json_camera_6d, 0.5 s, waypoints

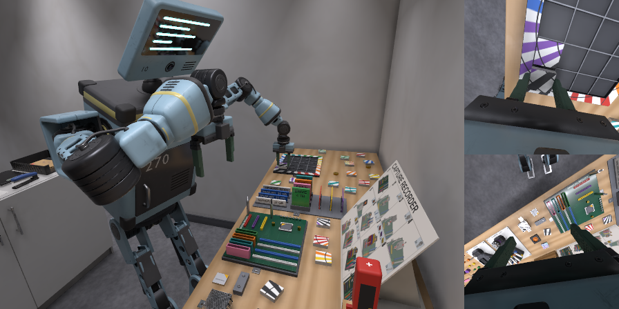R -43 26 695, 6 94 34, 62 -30 72, 110. L 289 51 1469, 6 94 34, 93 7 -36, 46. Base. Camera 602, -6 -94 -34
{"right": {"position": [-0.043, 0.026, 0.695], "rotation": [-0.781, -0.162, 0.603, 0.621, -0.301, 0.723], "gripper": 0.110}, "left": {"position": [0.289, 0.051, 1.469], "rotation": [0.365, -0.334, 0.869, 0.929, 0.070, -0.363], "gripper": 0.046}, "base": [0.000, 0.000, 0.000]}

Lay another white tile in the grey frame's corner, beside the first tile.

{"right": {"position": [-0.043, 0.026, 0.695], "rotation": [-0.781, -0.162, 0.603, 0.621, -0.301, 0.724], "gripper": 0.110}, "left": {"position": [0.291, 0.065, 1.473], "rotation": [0.365, -0.334, 0.869, 0.929, 0.071, -0.363], "gripper": 0.037}, "base": [0.000, 0.000, 0.000]}
